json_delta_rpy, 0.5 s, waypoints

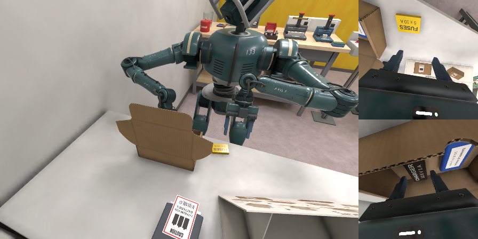R 471 -251 47, 50 -1 -86, 4 100 1, 60. L 410 59 130, 42 2 -91, -7 100 -1, 75. Base. Camera 935 -34 628, -72 -20 -66, -27 96 0

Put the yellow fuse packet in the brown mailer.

{"right": {"position": {"x": -5.5, "y": -35.7, "z": 96.1}, "rotation": {"roll": 0.3, "pitch": -1.6, "yaw": 5.3}, "grip": 0.00}, "left": {"position": {"x": -32.4, "y": -54.3, "z": -14.7}, "rotation": {"roll": -0.3, "pitch": 9.9, "yaw": 7.2}, "grip": 0.90}, "base": {"forward": 0.5, "left": -0.2, "turn_left": 0.0}}
